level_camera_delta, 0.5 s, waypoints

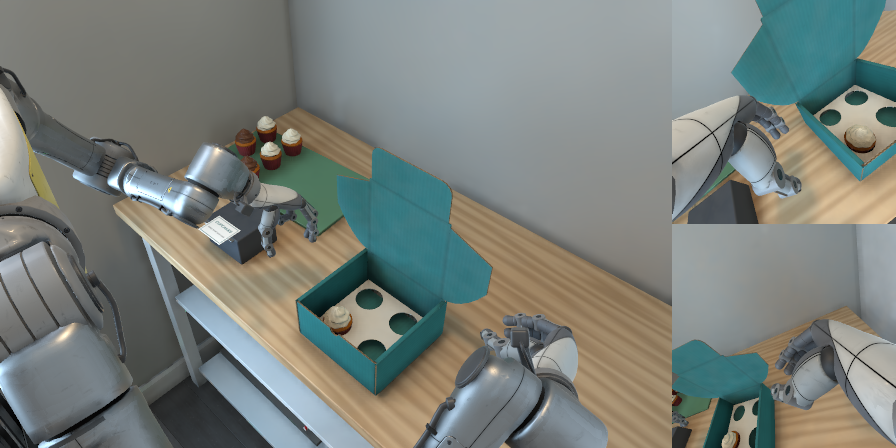R 202 655 492, -43 52 74, 90 14 42, 22, tips 15 32 134, 25 69 135, 6 70 135, -11 70 131. L -115 809 833, 7 99 -13, -82 -2 -57, 69, tips 12 -9 134, 26 -94 136, 7 -94 135, -11 -43 71. Base. Camera 966, -2 67 74, 100 3 0

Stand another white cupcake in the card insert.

R500500500500500500501t500500500i500499500m500500500r500500500 L423499662495448493501t500500500i500500500m500500500r500500499 B500500500
